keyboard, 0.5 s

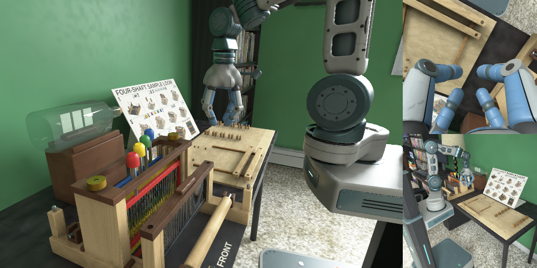R 61 185 669, -1 100 0, -68 -1 -73, 38, tips 0 -28 157, 29 0 157, 0 28 157, -28 0 157. Base. Camera 388, 1 33 94, 100 -2 0

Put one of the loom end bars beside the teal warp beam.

> d61 f33 w45 e19
